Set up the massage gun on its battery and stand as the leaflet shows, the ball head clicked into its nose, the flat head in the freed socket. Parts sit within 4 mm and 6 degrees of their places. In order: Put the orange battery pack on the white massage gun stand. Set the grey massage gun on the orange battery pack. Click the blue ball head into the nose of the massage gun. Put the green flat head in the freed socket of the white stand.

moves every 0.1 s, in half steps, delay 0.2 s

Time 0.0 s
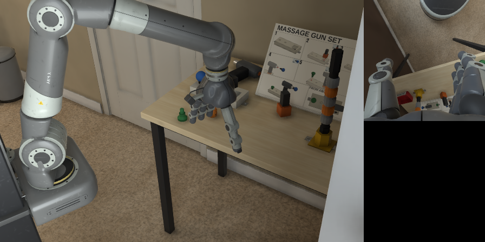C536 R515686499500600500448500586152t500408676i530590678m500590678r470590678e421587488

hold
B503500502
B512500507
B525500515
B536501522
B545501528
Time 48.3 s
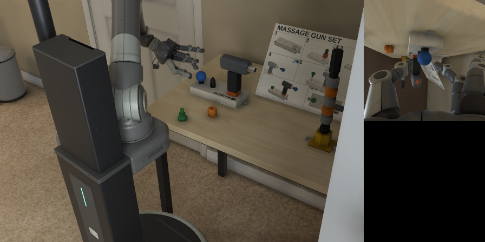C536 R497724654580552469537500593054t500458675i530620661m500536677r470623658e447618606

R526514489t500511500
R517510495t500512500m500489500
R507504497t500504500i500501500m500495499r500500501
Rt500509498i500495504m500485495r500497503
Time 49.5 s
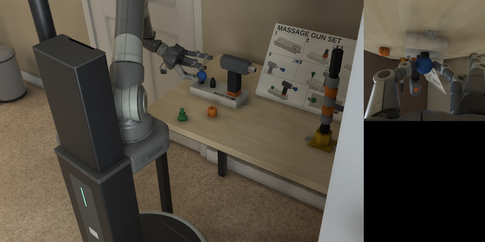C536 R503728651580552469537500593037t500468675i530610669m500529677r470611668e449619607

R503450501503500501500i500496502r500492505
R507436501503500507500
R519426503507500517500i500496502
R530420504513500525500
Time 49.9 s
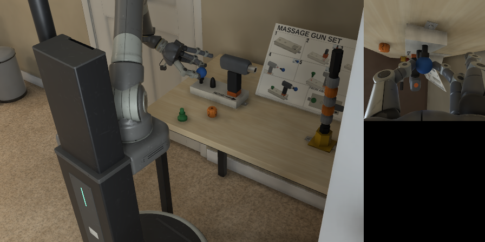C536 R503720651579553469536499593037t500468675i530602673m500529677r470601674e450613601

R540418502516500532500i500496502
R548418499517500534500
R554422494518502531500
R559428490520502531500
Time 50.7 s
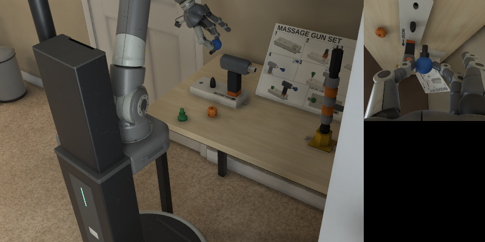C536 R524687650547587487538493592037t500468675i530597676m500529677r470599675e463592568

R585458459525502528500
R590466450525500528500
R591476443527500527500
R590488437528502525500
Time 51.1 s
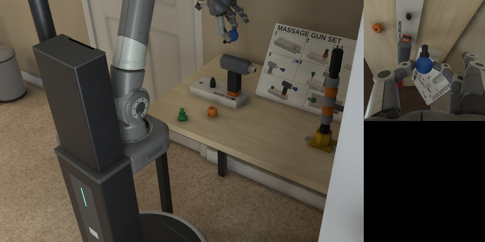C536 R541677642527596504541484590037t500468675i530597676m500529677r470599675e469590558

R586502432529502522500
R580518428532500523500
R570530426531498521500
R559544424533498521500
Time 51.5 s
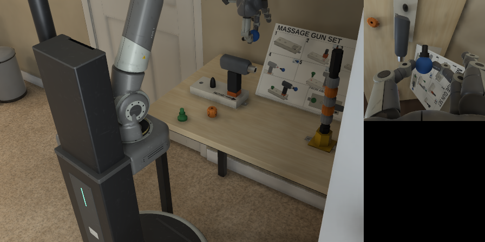C536 R560675628509596525545473585037t500468675i530597676m500529677r470599675e478591550

R542556427534500518500
R529568426533498516500e554518448
R513572435532496514500
R500572445531496511500
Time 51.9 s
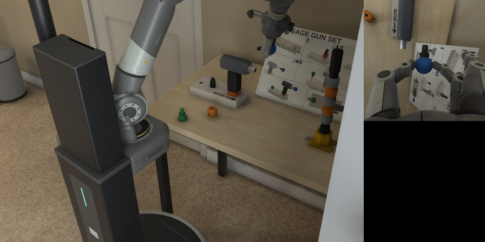C536 R572687611494586551548458577037t500468675i530597676m500529677r470599675e490594541

R489560459525496507500
R486544473518498505500
R491528484511498504500
R496512495
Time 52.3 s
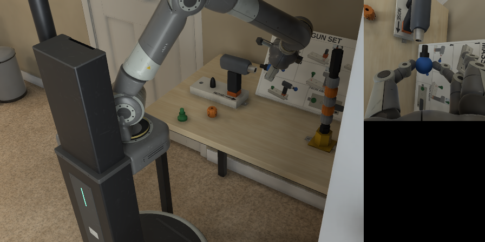C536 R571699602488575565549447569037t500468675i530597676m500529677r470599675e498598532

hold
R498500501
hold
R496500502499502498500
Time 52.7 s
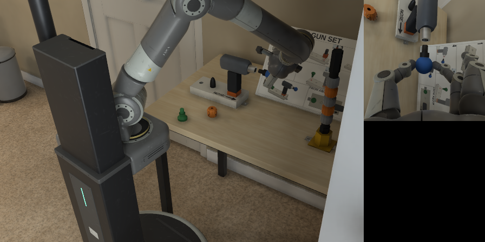C536 R570701601486572568549446568037t500468675i530597676m500529677r470599675e499599531

R489498505497502497500
R482498510497502497500
R483498512498502496500
R483500512
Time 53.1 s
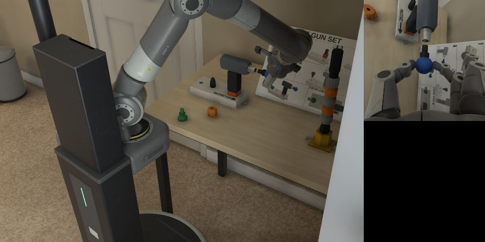C536 R569701602488573567549446568037t500468675i530597676m500529677r470599675e496597532

R487498510
R490500507
hold
hold
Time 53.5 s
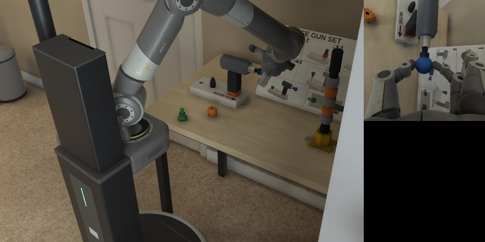C536 R565701604490574567549446568037t500468675i530597676m500529677r470599675e494596533

hold
R492500506
R485500511
R482498514
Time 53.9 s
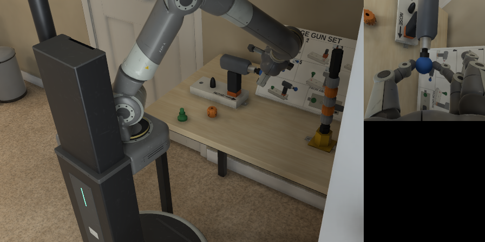C536 R565701605489574567549446568037t500468675i530597676m500529677r470599675e493596533

R483500512
R489500509
R494502507
R500504500
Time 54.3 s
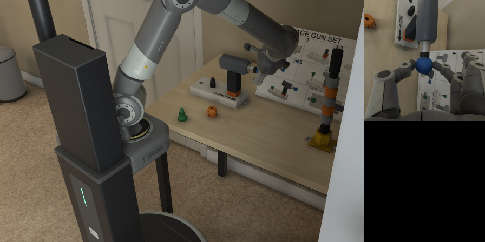C536 R562701606490574567549445568037t500468675i530597676m500529677r470599675e491594534

R507504495
R512504493
R513502490
R509500492
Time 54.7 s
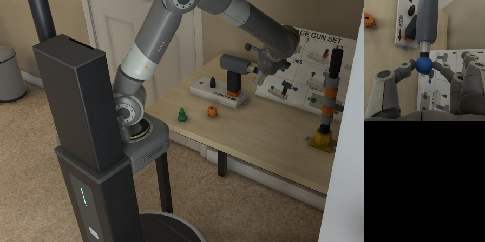C536 R563701606489574567549446568037t500468675i530597676m500529677r470599675e493595533

R505498496
hold
hold
R498496501
R492496506t500516495i500499500m500476492
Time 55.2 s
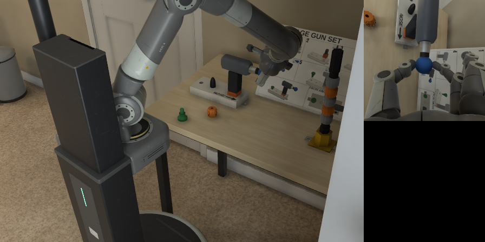C536 R564702605489574567549446568037t500468675i530597676m500529678r470599675e493596533

Rt500505499m500492498
R496498502t500499500i500501500m500501500
Rt500498500i500501500m500502500
Rt500497500m500502500
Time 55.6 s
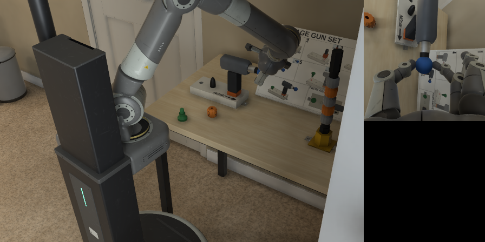C536 R563701606490574567549446568042t500466675i530598676m500531678r470599675e492595533

Rt500496500m500503500
Rt500494500i500513492m500506500r500512492
Rt500496500i500520487m500505500r500515491
Ri500520487r500516489
R502494495t500495500i500514490m500505500r500514489
R504480483i500508493r500511491
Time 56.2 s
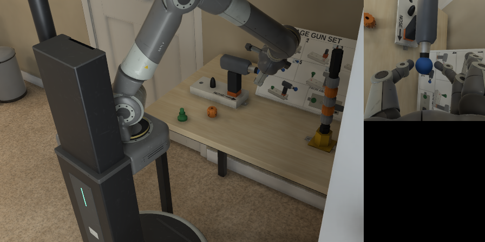C536 R563701606489574567549446568052t500461675i530612667m500537678r470611668e492595533

R503470472t500504500i500505495m500495500r500508493
R501468467498500501500t500504500m500495500
R496474465m500495500
R482482460497496503500t500504500m500495500
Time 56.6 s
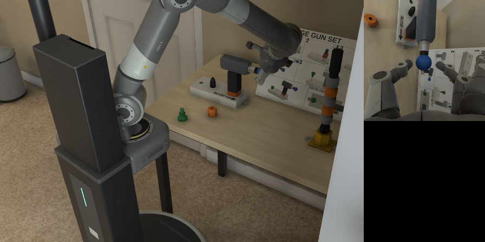C536 R564696601490574567549446568054t500460675i530623658m500537678r470623658e489593532

R462490449494492507500t500504500
R447496438492490512500t500504500
R431504436489488516500t500501500m500498500
R420516441487484521500t500506499i500498502m500489497r500498502
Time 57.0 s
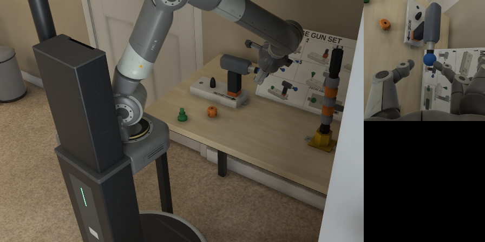C536 R558693591485576564548449571044t500464675i530624657m500532678r470624657e483591530

R412528453487482525500t500501500i500501500m500498500r500500501
R409542472489480529500t500507499i500497503m500491498r500498503
R408550490489476531500t500500501i500501500m500505502r500501500
R412558508489476531500m500505501
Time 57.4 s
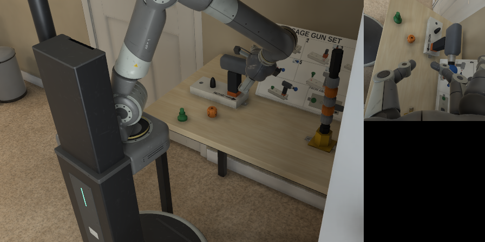C536 R539697579467577555547463580035t500467675i530625657m500526677r470624657e481590529

R416562521488476532500
R420564531488476532500
R423566538489476529500
R425566543490478528500
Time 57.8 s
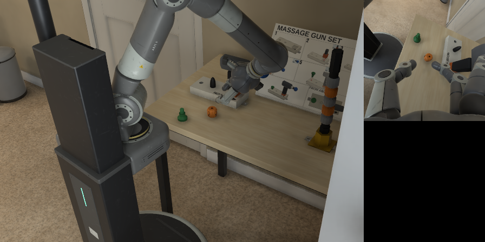C536 R520710581441570540538480590038t500468676i530624658m500530678r470624657e493595533

R428564544490478528500
R438558542491480524500
R449548538493484518500
R461534526495488513500
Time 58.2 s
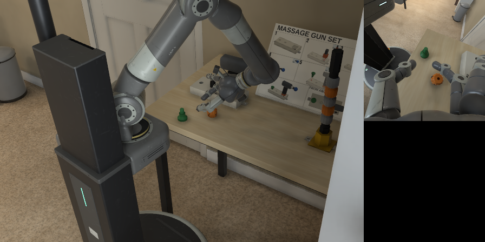C536 R503724590421557523524495597039t500468676i530623658m500530678r470625657e509607542

R476522515498492510500
R491508508
hold
hold
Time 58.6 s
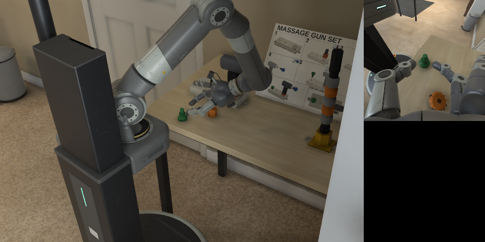C536 R495731595414550514516500599039t500468676i530623658m500530678r470625657e515614547

hold
R490506502
R479514502t500505500m500496500
R472518506t500512500m500488500
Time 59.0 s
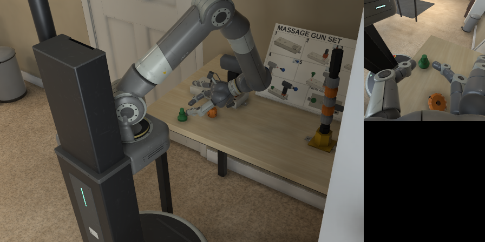C536 R495731595415550515517500599039t500468676i530623658m500530678r470625657e515614547

R471518504t500512500m500488500
R474514505t500513500m500488500
R480510504t500503499i500501499m500496499r500499501
R490506502t500506498i500498501m500492497r500495504
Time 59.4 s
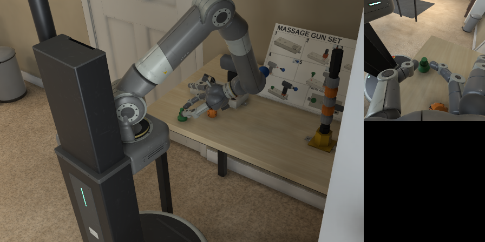C536 R489735596415550515517500599018t500478676i530623658m500520678r470625657e515615549

Rt500507497i500494505m500489496r500493506
R499502498t500505499i500495504m500493498r500492506
Rt500504499r500492506
Rt500504499i500501499m500493498r500493505
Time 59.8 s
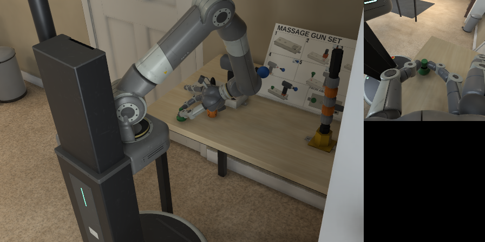C536 R487735597415550515517500599011t500481675i530616664m500516677r470619661e515615549

Rt500505498i500501499m500492497r500492505
Ri500501499m500491497r500493505
Ri500501499r500494504
R500500500t500506498m500490496r500495503
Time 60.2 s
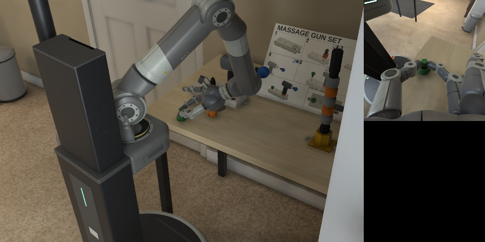C536 R487735596415550515517500599011t500482675i530612668m500516678r470610668e515615549

R500482500499500498500t500507498i500502498m500489496r500496502
R501462502497500497500t500508497i500502499m500488495r500495502
R499448507492502492500t500506498i500501499m500491497r500494503
R498444516486504489500t500503499m500495498
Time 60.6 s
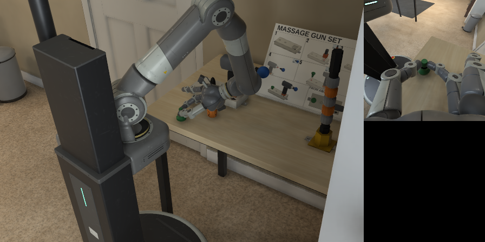C536 R487733597415551515517500599010t500482675i530608670m500516677r470604672e512611548

R498450525483504481500i500501499m500494498r500499501
R496460530481504476500t500504498i500497502m500492497r500499501
R495470535479502472500t500506498i500495503m500491497r500498501
R494476537479500472500i500495503m500489496r500497501
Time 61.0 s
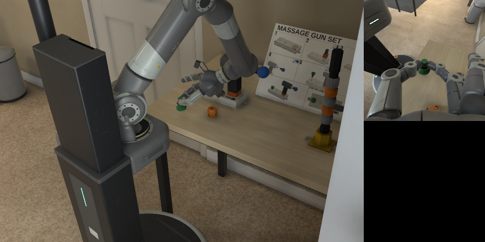C536 R487722601422562511520509598011t500482676i530609669m500516677r470599674e496599550

R495482539482498469500t500508497i500496502m500488495r500497501
R495488539486496467500i500496502m500487495r500498501
R493494538489494465500t500509497i500496502
R493498538491494465500i500496502
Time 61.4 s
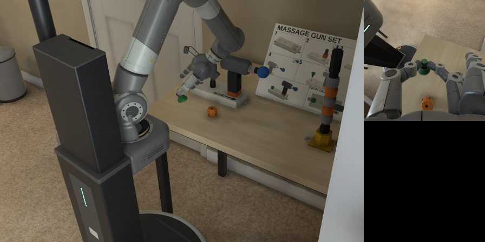C536 R486717609439579500523518596010t500482675i530603673m500515677r470596675e482593554

R491502539493494464500i500496502r500499500
R491506539495492463500
R490510537495492463500
R490512537497492464500i500498501
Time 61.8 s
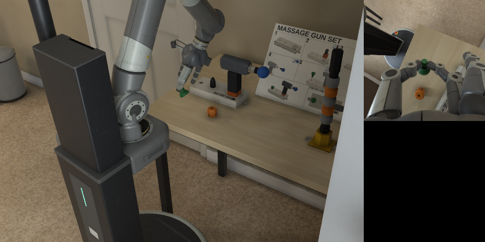C536 R485718617463592491524518595010t500482675i530599675m500515677r470595676e472590557

R490514537499492463500
R489518535499494463500
R489522535501494462500
R489526535501494462500
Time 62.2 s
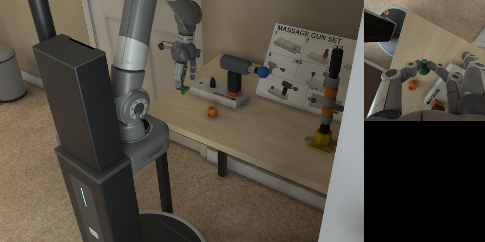C536 R483721626490599488523514596010t500482675i530597676m500515677r470595676e466590562

R486530534501494462500
R487534536504494463500
R488536533503496466500
R489536529502498469500
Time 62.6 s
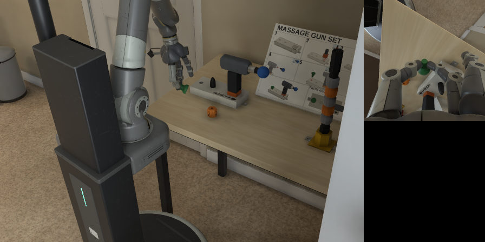C536 R481727634518598488523507597010t500482675i530597676m500515677r470595676e460593571

R492532521503498477500
R496524511502498484500
R499512503500498491500
hold
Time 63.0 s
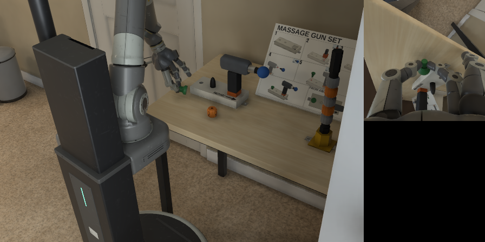C536 R479734640537592491522501598010t500482675i530597676m500515677r470595676e455597581

Rt500506498i500499500m500491497
Rt500503499m500495499r500501500
R502502499i500502499r500504499
R502508499502500499500i500504498m500494498r500505498
